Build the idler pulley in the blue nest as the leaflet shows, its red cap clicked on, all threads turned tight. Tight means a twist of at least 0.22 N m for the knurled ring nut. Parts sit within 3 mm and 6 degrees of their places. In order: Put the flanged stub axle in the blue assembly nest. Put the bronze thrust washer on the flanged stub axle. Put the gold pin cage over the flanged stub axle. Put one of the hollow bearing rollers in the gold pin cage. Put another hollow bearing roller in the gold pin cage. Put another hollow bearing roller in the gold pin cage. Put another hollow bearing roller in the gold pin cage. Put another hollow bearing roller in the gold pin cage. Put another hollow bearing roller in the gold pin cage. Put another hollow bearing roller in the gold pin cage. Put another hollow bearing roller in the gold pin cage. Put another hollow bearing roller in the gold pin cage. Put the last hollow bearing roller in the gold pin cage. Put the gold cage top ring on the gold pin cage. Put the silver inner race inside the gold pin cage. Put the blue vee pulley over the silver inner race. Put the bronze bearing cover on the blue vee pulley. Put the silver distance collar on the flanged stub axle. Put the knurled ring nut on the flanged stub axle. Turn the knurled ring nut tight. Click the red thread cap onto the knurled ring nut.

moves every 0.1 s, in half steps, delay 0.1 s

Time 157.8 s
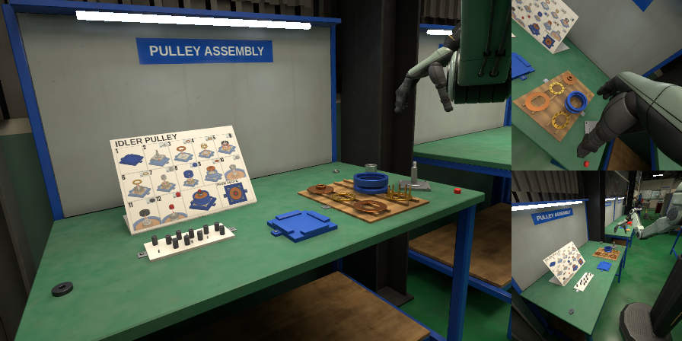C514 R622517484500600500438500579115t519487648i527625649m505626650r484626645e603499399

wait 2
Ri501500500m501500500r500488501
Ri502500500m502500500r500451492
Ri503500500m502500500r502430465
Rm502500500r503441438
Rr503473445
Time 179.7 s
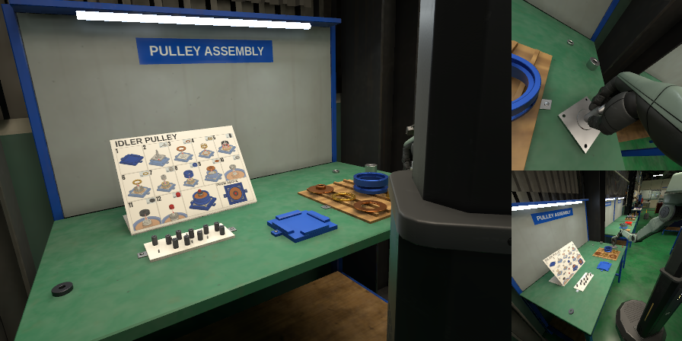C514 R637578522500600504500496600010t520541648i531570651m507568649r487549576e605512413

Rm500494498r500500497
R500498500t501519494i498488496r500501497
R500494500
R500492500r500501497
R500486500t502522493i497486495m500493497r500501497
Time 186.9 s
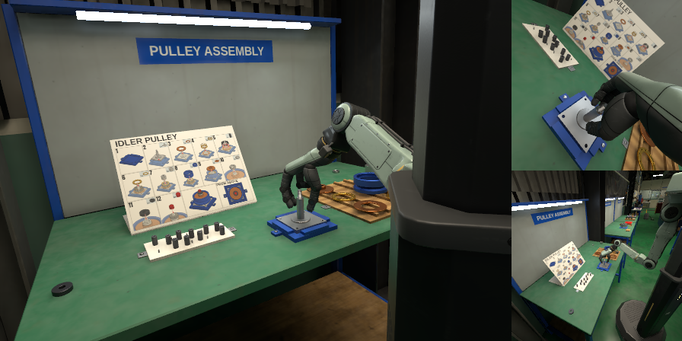C514 R526575452496600504425495566041t519526649i531586650m508586649r487548577e571544353

Rt500489500i500510500m500510500r500500502
Rt500489500i500510500m500511500
Rt500489500i500511500m500511500
Rt500488500i500511500m500511500
Rt500489500i500511500m500511500
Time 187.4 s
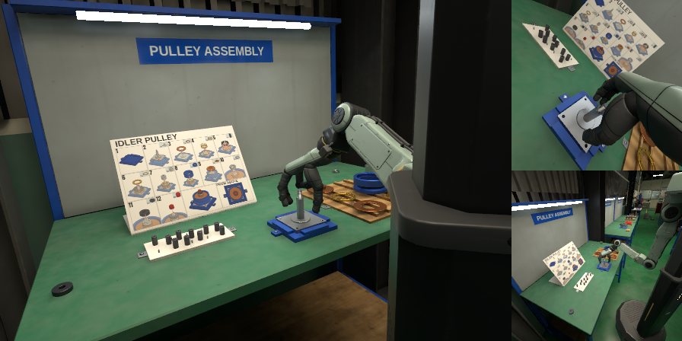C514 R526575452496600504425495566075t519509649i531603650m508603650r487548580e571544353

Rt500489500i500511500m500511500
Rt500491500i500509500m500509500
Rt500495500i500505500
hold
R500496500
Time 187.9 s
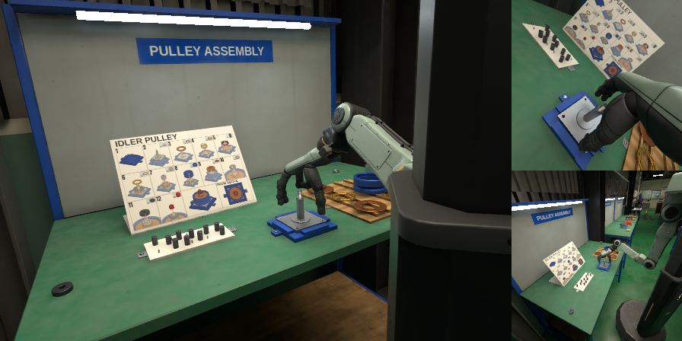C514 R526575452496600504425495566104t519495649i531617650m508617650r487548580e571544353

R502476499
R502452499500502500500
R503428503500504500500
R507410505499506498500
R515400506499508498500
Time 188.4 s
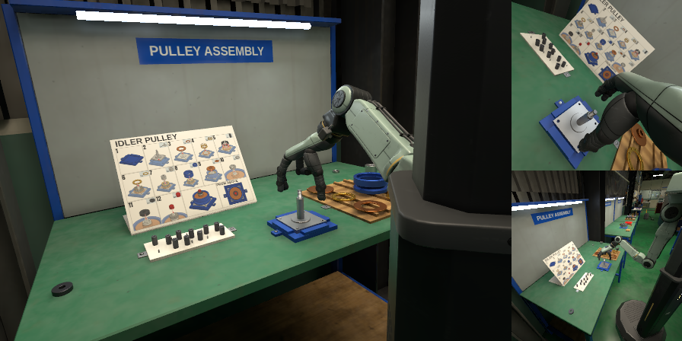C514 R526562452497600504426495567104t519495649i531617650m508617650r487548580e571543356

R526400509499510498500
R543410513497512500500
R559426521497512500500
R577458526497514500500
R590490529497514500500
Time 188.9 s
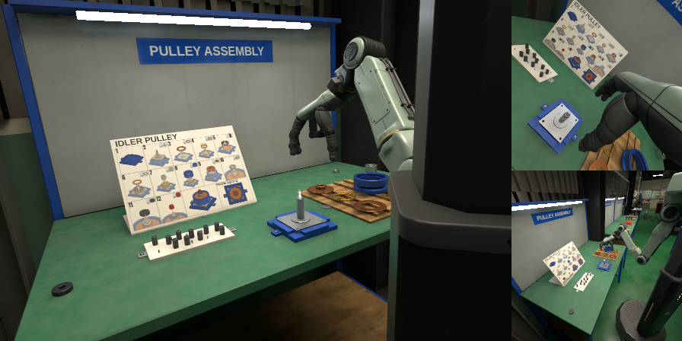C514 R538539456497600504434495575104t519495649i531617650m508617650r487548580e570541370

R593522529497514497500
R590544529497514497500
R582558525499514498500
R575568523499512498500
R571576521500512497500
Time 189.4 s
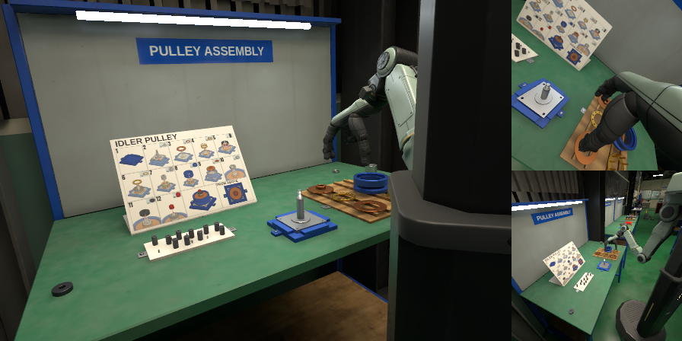C514 R562548463498600501444498583104t519495649i531617650m508617650r487548580e575541371

R565580521500512497500
R557586517500510497500
R547586515500508497500
R532576510
R518560506502502499500
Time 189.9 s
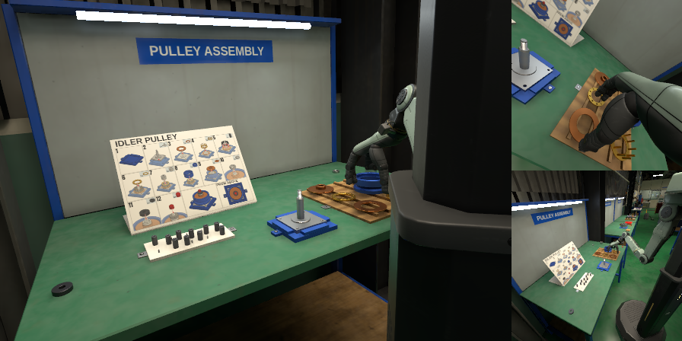C514 R578571469499600500452499588104t519495649i531617650m508617650r487548580e577542366

R507534502
hold
hold
R500500500
hold
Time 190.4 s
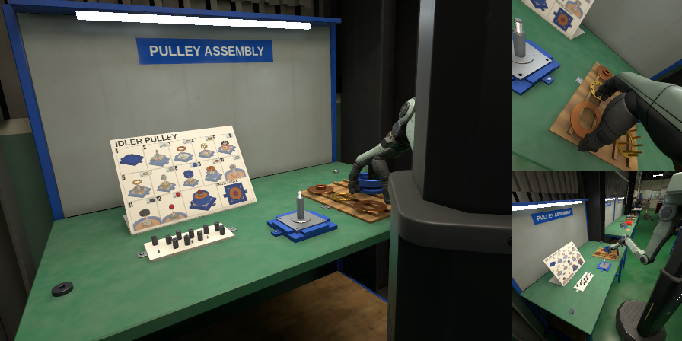C514 R579577469499600501452499588104t519495649i531617650m508617650r487548580e577542364

hold
hold
R498500501
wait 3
R502516499
R502530499
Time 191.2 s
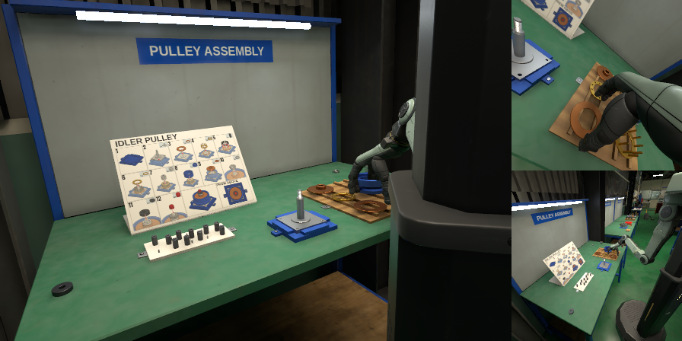C514 R579577469499600501452499588104t519495649i531617650m508617650r487548580e577542364

R502532499
R502526499
R500522500
R500516500
R500508500
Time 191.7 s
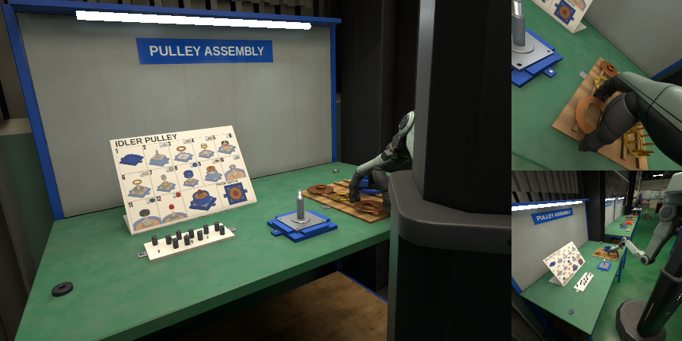C514 R579585469499600501452499588104t519495649i531617650m508617650r487548580e577542363

R500504500
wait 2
Rt500504500i500496500m500496500
Rt500505500i500494500m500494500
Rt500505500
Rt500505500i500495500m500494500
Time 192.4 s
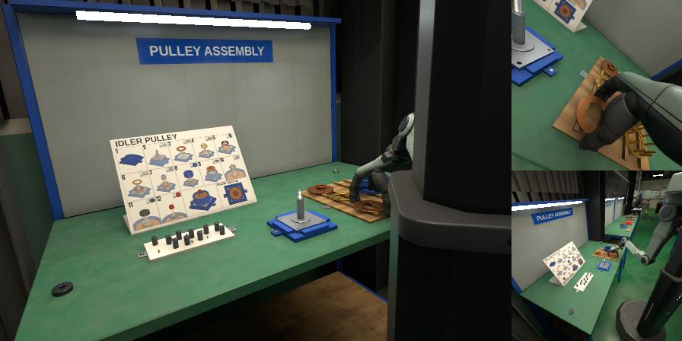C514 R579586469499600501452499588097t519498649i531613650m508614649r487548580e577542362

Rt500505500i500499500m500495500
Rt500505500m500495500
Rt500503500i500497500m500499500
Rt500507501i500494501m500496501r500501498
Rt500512501i499492501m500494500r500500496
Rt501513501m500493500
R500494497t501513500r500500497
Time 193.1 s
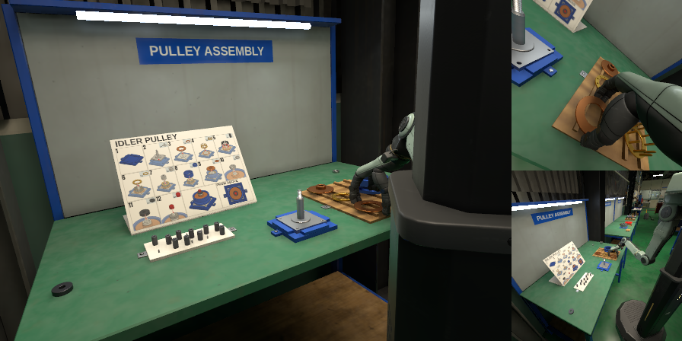C514 R579585469499600501452499588089t519502649i531610650m508610650r487549578e577542362

R500484497r500500497
R497468500r500500497
R490452498t500513501i500493500r500501497
R474440494r500501497
R449432486
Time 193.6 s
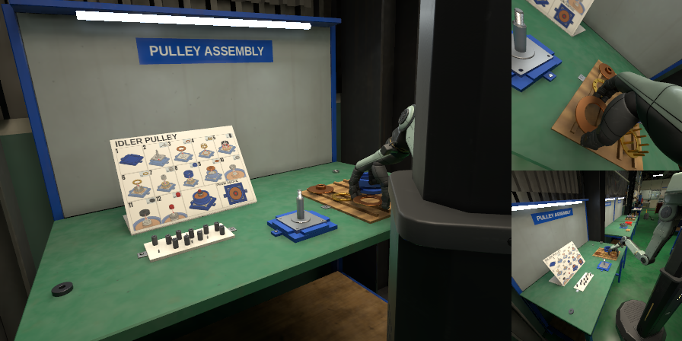C514 R579579469499600501452499588088t520503649i531610650m508610650r487549573e577542363

R429432479r500501497
R418438475
R413446472
R407454471r500501498
R404462471
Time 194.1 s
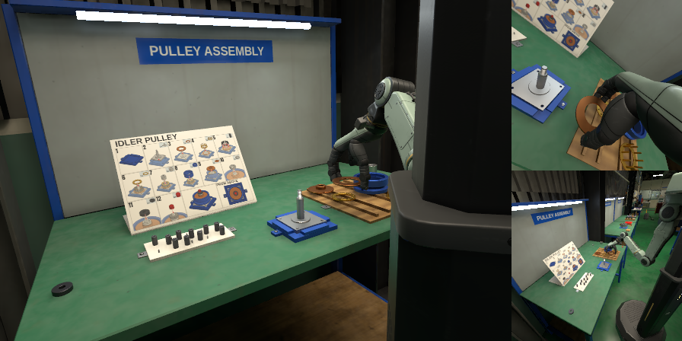C514 R559562462500600501452499588088t519502649i531609650m508610650r487550569e574543361

R403468469
R403480469
R404494471
R420514476
R446538483
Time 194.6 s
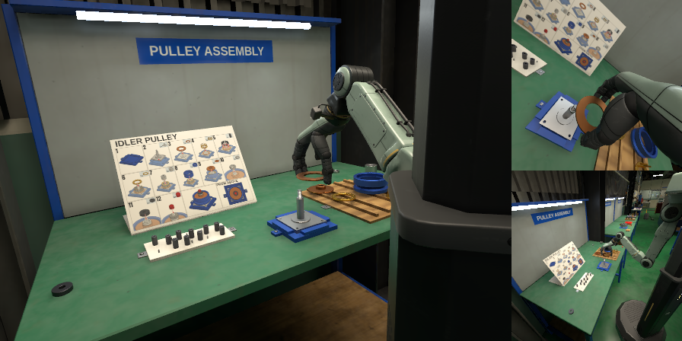C514 R533555454500600501452499588088t519502649i531609650m508610650r487551567e570543358

R474554491
R492562496
R500564500
R502564499
R502560499
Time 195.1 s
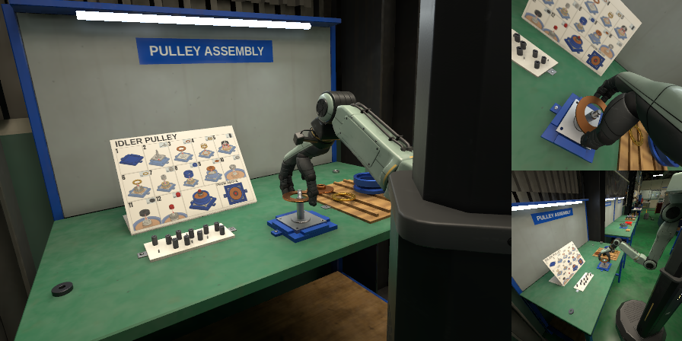C514 R525570451500600501452499588088t519502649i531609650m508610650r487551567e571544351

R501550502
R500534500
R502514499
hold
hold
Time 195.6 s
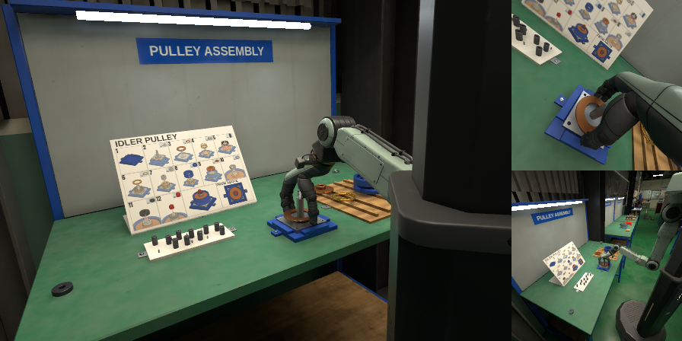C514 R525581451499600501452499588088t519502649i531609650m508610650r487551567e572544348

hold
R500502503502500499500
R498506504502500496500
R498506501
hold
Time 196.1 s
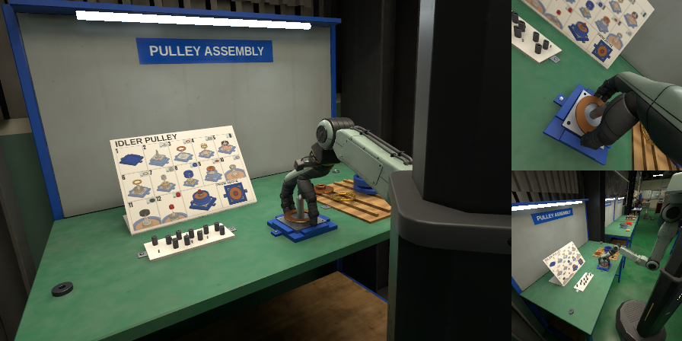C514 R525582452501600502452499588088t519502649i531609650m508610650r487551567e572544348

hold
Rt501510501i499495501m500495500
Rt500503500i500498500m500498500
Rt500499500i500501500m500501500
hold
Ri500501500m500501500
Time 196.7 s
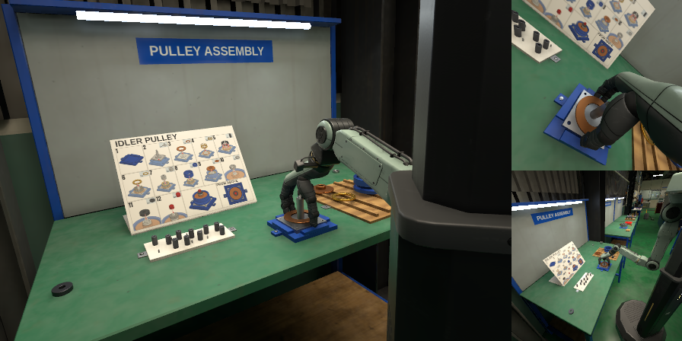C514 R525582452501600502452499588090t519501649i531610650m508610650r487551567e572544348

Rt500498500i500503500m500503500r500499502
Rt500496500i500505500m500505500r500499503
Rt500494500i500506500m500506500r500499506
Rt500496500r500499507
Rr500499507
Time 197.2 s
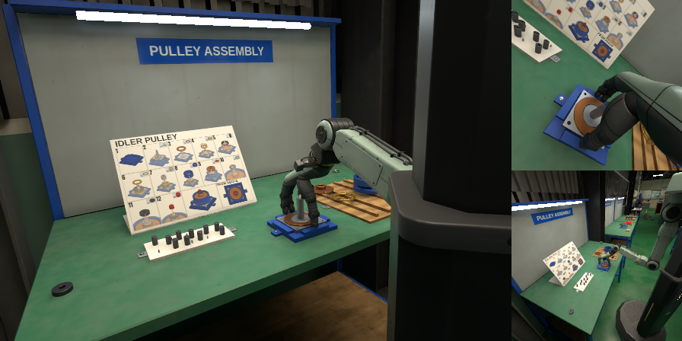C514 R525582452501600502452499588099t519497649i531615650m508615650r487550571e572544348

Rr500499506
Ri499500500
hold
Rr500500501
hold
R501496502
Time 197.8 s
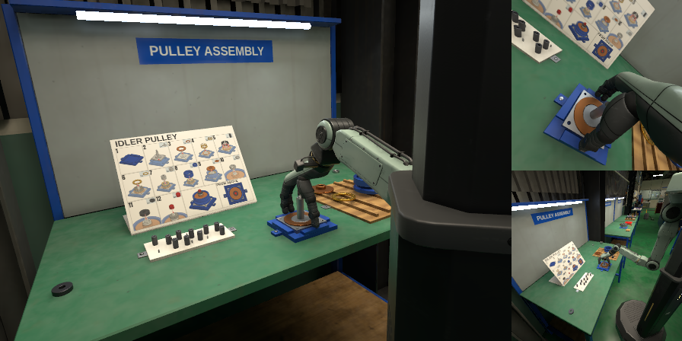C514 R525582452501600502452499588103t519495649i530617650m508617650r487549579e572544348

R507480502
R516462507498502501500
R543458516500510503500
R567462527500518506500
R585468533499524508500
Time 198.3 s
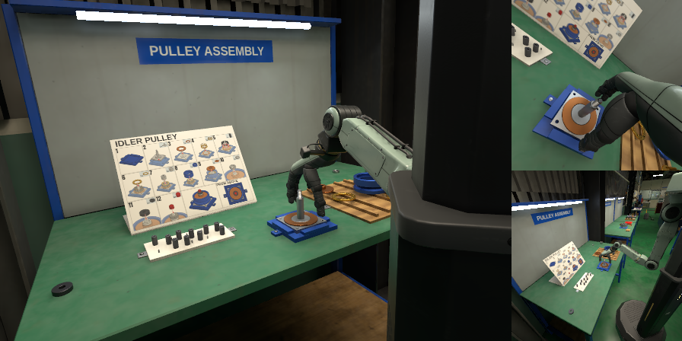C514 R532575454499600502457498590103t519495649i530617650m508617650r487549580e572544349

R594472536501528510500
R594478536501532510500
R589482534501534510500
R587486531501534510500
R587490531501534510500
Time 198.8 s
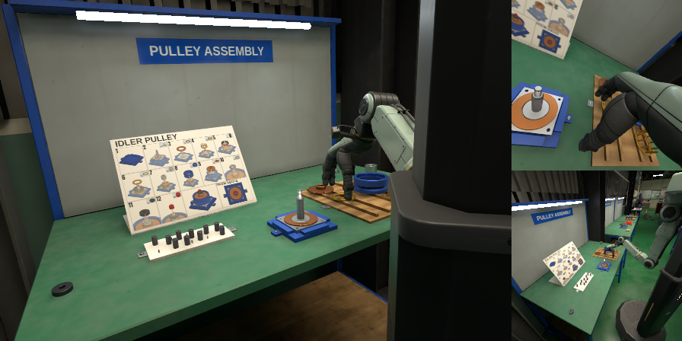C514 R556568464489599503485495599103t519495649i530617650m508617650r487549580e572544353

R585490533501532510500
R584492534501532510500
R585494533501534510500
R588496533501534510500
R592498535499532508500
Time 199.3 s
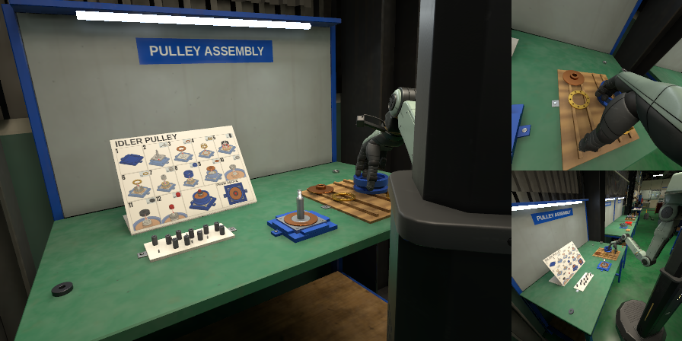C514 R580566474479598508517495598103t519495649i530617650m508617650r487549580e575543359

R594502536499532508500
R594508536499528508500
R589514534501524507500
R570522527503514503500
R545526517502506499500
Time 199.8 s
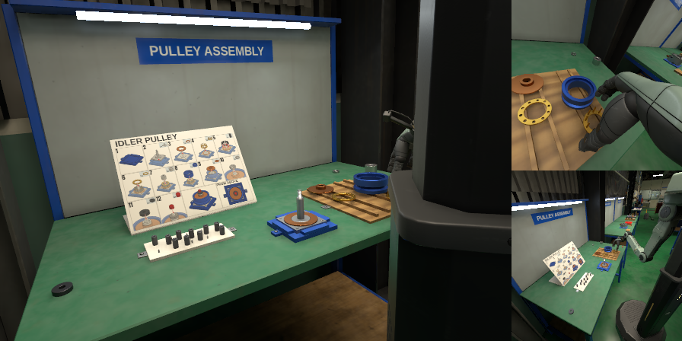C514 R605568484473595514542499591103t519495649i530617650m508617650r487549580e581541369

R521518509
hold
hold
R499500498
hold
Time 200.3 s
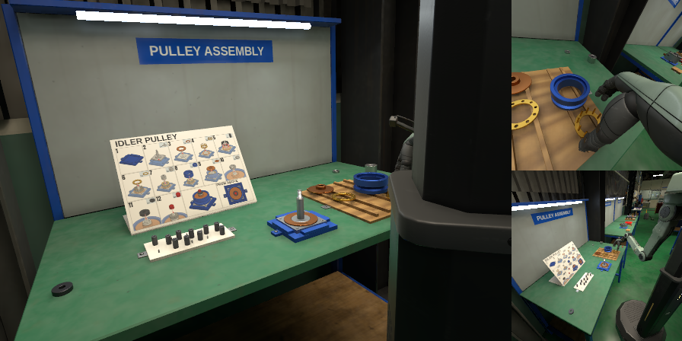C514 R609571486474596514543498590103t519495649i530617650m508617650r487549580e583540372

hold
Ri500501500m500499500
Rt500498500i497503500m499483498
Rt500495500i493505500m498452480
Rt500493499i492506499m499444458
Ri493504499m501458445
hold
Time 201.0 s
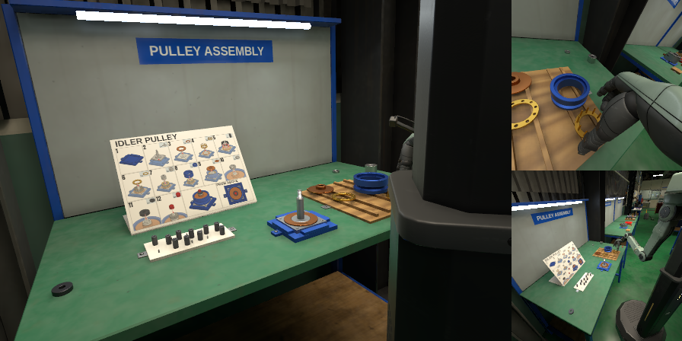C514 R609571486474596514543498590088t519490648i524624649m506570629r487549580e583540371

hold
Ri499500500
Rm500500499
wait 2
Rt501507501i500497501
Rt501510501i500494501
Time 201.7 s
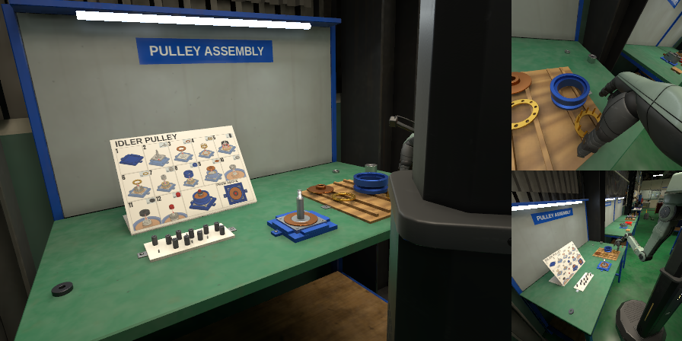C514 R609571486474596514543498590082t519488648i520625649m508552590r487549580e583540371

Rt500512500i500491501
Rt500511500i500490500
Rt500505500i500490500
Rt500505500i500494500
Rt500504500i500494500
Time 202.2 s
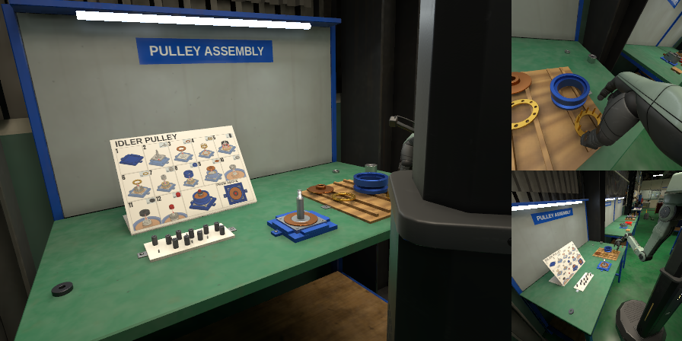C514 R609571486474596514543498590059t520503649i520610650m508552590r487549580e583540371

Rt500505500m500500499
Rt500501500i500498500
Ri500499500
R500508500
R498522501498502501500
R498530501
R498528501
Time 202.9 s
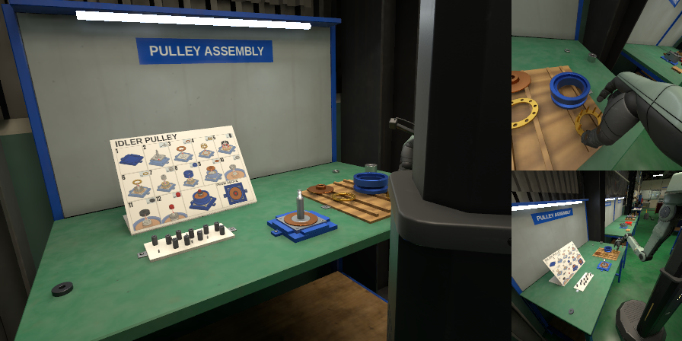C514 R609573486474596514543499590053t520507649i520605650m508552589r487549580e583540371

R500524500
R500520500
R500514500
hold
R500502500
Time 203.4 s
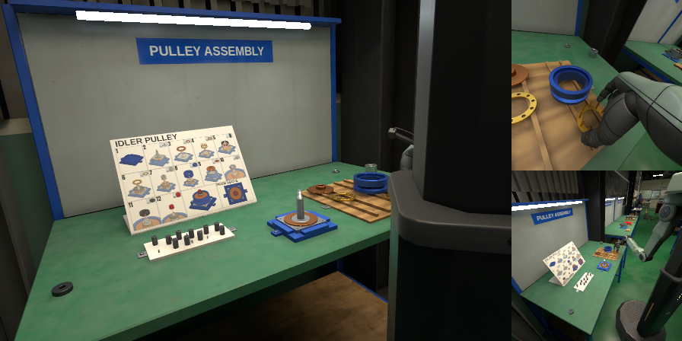C514 R609579486474596514543499590053t520507649i520605650m508552589r487549580e582540370

hold
hold
Rt500504500i500495500
Rt500505500i500494500
Rt500505500i500494500
Rt500505500i500494500
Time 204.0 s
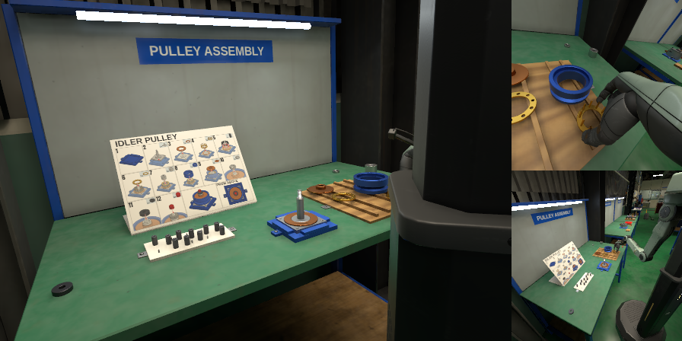C514 R609579486474596514544499590047t520510649i520600650m508552589r487549580e582540370

Rt500505500
Rt499500500i500501500
Rt500503500i500497500r500500499
Rt500507500i500492500m500500496r500500496
R500494500
R500484500t500508500i500492500m500500496r500500496
R495470497t501509499i501492499m500500496r500500497
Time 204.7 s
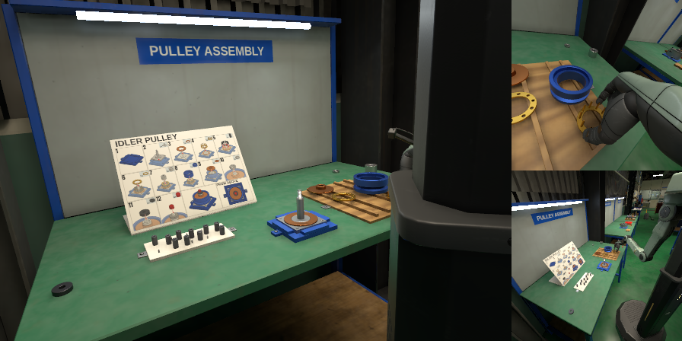C514 R608579486474596514544499590043t519513649i519597650m508552586r487549576e582540370

R482458491m500500496r500500497
R459452482m500500496r500501497
R433452473
R415454467t500508500m500500496r500501497
R406458464
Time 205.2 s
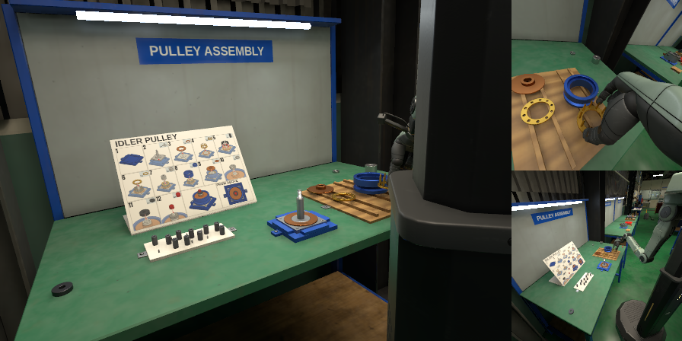C514 R597567481474596514544498590042t520514648i520597650m508552580r487550571e580541367

R404464461m500501497r500501497
R404468461
R402472462
R400474462m500501499r500501499
R400476462
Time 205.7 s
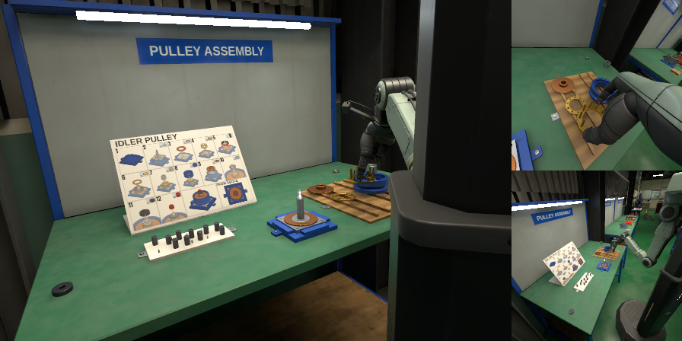C514 R571558470475596514544498590043t519513649i520596650m508554576r487551568e573543357

R401478461
R401480461
R400484459
R398488460
R400494462
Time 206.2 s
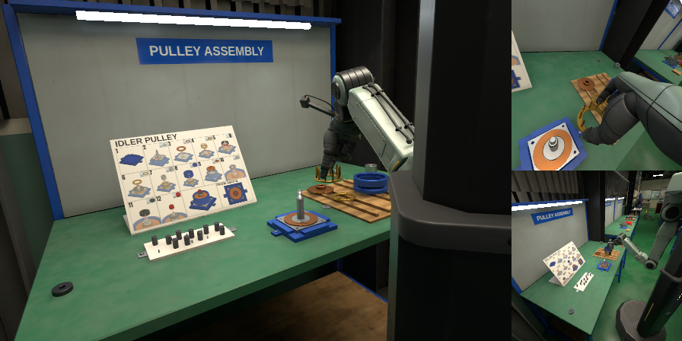C514 R544552459475596514544498590043t519513649i520596650m508554576r487552567e571544351

R413504466
R434520475
R459538485500498503500
R484554493
R497564497
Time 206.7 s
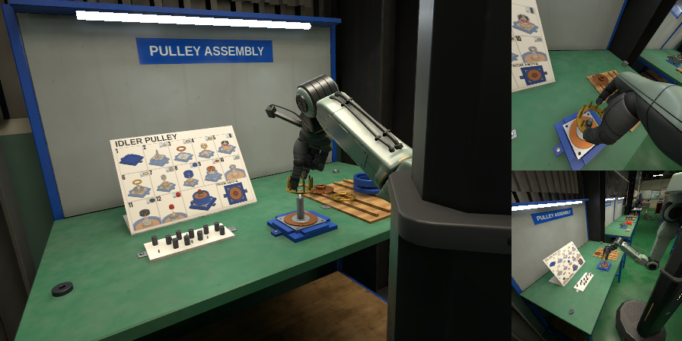C514 R525558451474595515544498590043t519513649i520596650m508554576r487552567e571544349

R500566500
R501560502
R503550500
R502534499
hold
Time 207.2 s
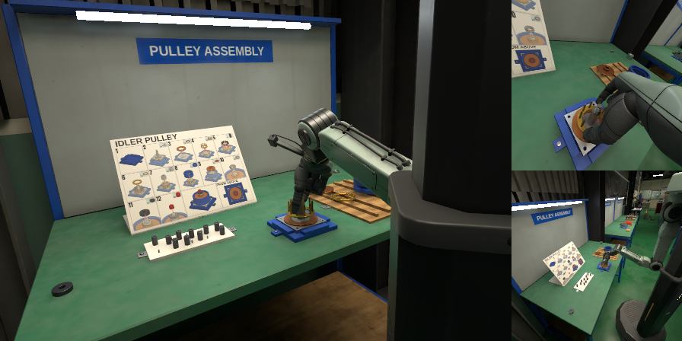C514 R525574451474595514543499590043t519513649i520596650m508554576r487552567e574544343

R500502500t502509500
hold
hold
R498502501499502498500
R500506503497502500500
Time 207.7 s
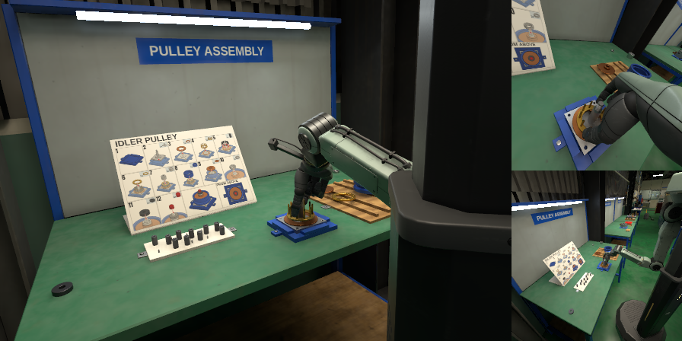C514 R525575451474595514543499590043t520514649i520597650m508554576r487552567e575544343

R500508503
R500508500
R500504500500502500500
hold
hold
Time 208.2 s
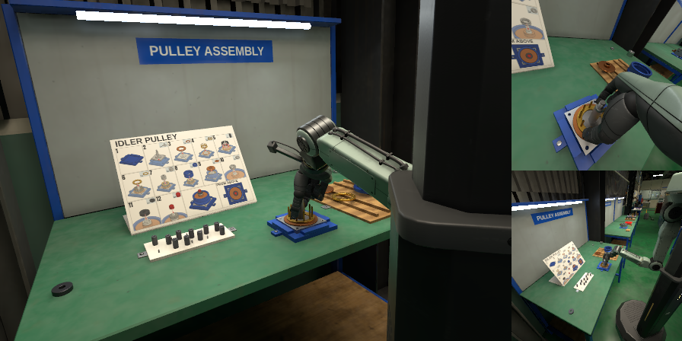C514 R525577452474596513545500589043t520514649i520597650m508554576r487552567e574544344

hold
R500500500t500504500i500496500
Rt499500500i500499500
Rt500499500i500501500
hold
Rt500499500i500501500
Ri500501500
Rt500495500i500506500m500500501r500500501
Rt500494500i500507500m500499506r500498505
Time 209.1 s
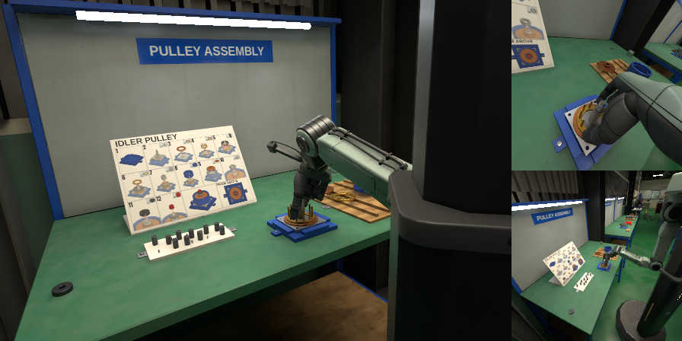C514 R525577452474596513545500589046t520511649i520599650m508554576r487552567e574544344

Rt500496500m500499507r500497508
Rm500500507r500497508
Rm500500507r500499506
Rm500499506r500500504
hold
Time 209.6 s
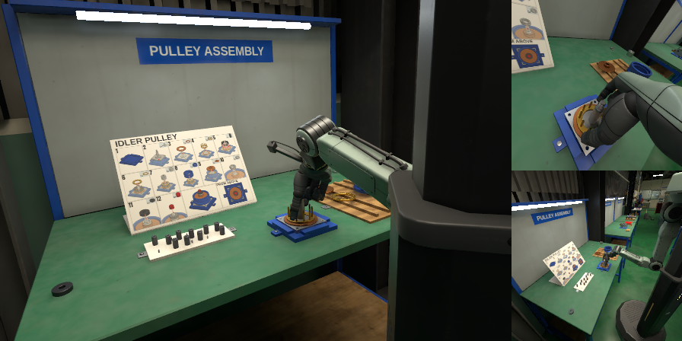C514 R525577452474596513545500589054t520506649i519605650m508553585r487548577e574544344

Rm500500502
Rm500500501r500500501
R500488500t499503499i500495500
R499466498t499506499i500492500
R486446499499496498500t500509500i500489500
